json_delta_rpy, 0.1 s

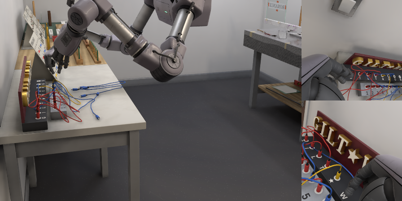R 553 -279 143, -4 27 -96, 87 48 10, 10, tips 15 29 125, 22 65 125, 5 44 74, -11 40 66, -27 38 60. L 498 250 369, -33 -83 -46, -84 3 55, 96, tips 15 12 123, 26 -105 124, 5 -106 125, -16 -106 122, -40 -102 103. Base. Camera 580 1627 648, -25 -91 -34, -96 26 0

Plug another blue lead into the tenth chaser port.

{"right": {"position": {"x": -11.8, "y": -12.9, "z": 0.9}, "rotation": {"roll": -3.4, "pitch": -4.6, "yaw": 2.7}, "grip": 0.11}}
